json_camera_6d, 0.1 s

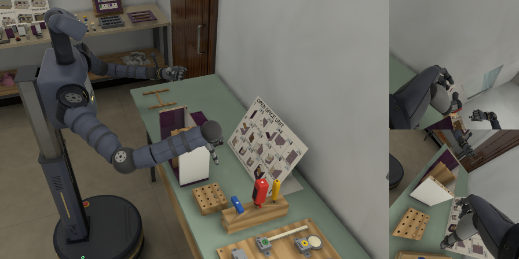R 73 88 1384, 25 73 64, -17 -62 77, 71, tips 15 -12 123, 15 105 124, 6 43 79, -10 40 66, -21 39 59. L -82 -293 1816, 30 31 -91, -94 23 -23, 11, tips 18 -29 106, 18 -66 108, 6 -43 74, -9 -40 66, -22 -40 59. Base. Camera 2086, 1 -78 -63
{"right": {"position": [0.073, 0.088, 1.384], "rotation": [-0.953, 0.301, 0.029, -0.172, -0.616, 0.768], "gripper": 0.071, "thumb": [0.015, -0.012, 0.123], "index": [0.015, 0.105, 0.124], "middle": [0.006, 0.043, 0.079], "ring": [-0.010, 0.040, 0.066], "little": [-0.021, 0.039, 0.059]}, "left": {"position": [-0.082, -0.293, 1.816], "rotation": [-0.143, -0.923, -0.358, -0.945, 0.235, -0.229], "gripper": 0.011, "thumb": [0.018, -0.029, 0.106], "index": [0.018, -0.066, 0.108], "middle": [0.006, -0.043, 0.074], "ring": [-0.009, -0.040, 0.066], "little": [-0.022, -0.040, 0.059]}, "base": [0.000, 0.000, 0.000]}

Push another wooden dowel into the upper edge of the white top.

{"right": {"position": [0.073, 0.087, 1.384], "rotation": [-0.953, 0.301, 0.029, -0.172, -0.616, 0.768], "gripper": 0.070, "thumb": [0.015, -0.011, 0.123], "index": [0.014, 0.100, 0.125], "middle": [0.006, 0.044, 0.074], "ring": [-0.010, 0.040, 0.065], "little": [-0.021, 0.039, 0.059]}, "left": {"position": [-0.082, -0.293, 1.816], "rotation": [-0.143, -0.923, -0.358, -0.945, 0.235, -0.229], "gripper": 0.011, "thumb": [0.018, -0.029, 0.106], "index": [0.018, -0.065, 0.107], "middle": [0.006, -0.043, 0.074], "ring": [-0.009, -0.040, 0.066], "little": [-0.022, -0.040, 0.059]}, "base": [0.000, 0.000, 0.000]}
